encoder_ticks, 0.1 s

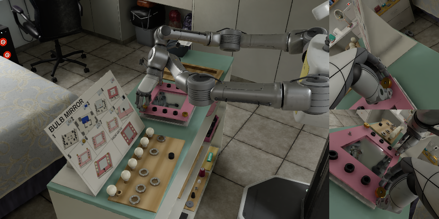R joints 76 22 -38 43 91 -88 -67, 782 -83 881, 0 0 -100, -12 99 0, 27, tips 15 29 134, 25 72 136, 7 73 135, -11 43 71. L joints 82 24 -77 64 62 -110 136, 770 147 879, 0 0 -100, -12 -99 0, 27, tips 15 -29 134, 26 -73 135, 6 -72 135, -11 -43 71. Torso joints 634. Base. Camera 243 1255 1740, 29 -76 -59, -93 -36 -1
2912,2297,1610,2532,3087,1052,1282,27,15,29,134,25,72,136,7,73,135,-11,43,71,2983,2325,1170,2780,2755,791,3592,27,15,-29,134,26,-73,135,6,-72,135,-11,-43,71,634,0,0,2048

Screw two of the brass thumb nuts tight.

2908,2301,1611,2545,3087,1052,1289,24,15,32,134,25,68,136,7,70,135,-11,43,71,2994,2325,1154,2775,2772,801,3593,24,15,-31,134,26,-70,135,6,-69,135,-11,-43,71,632,0,0,2048
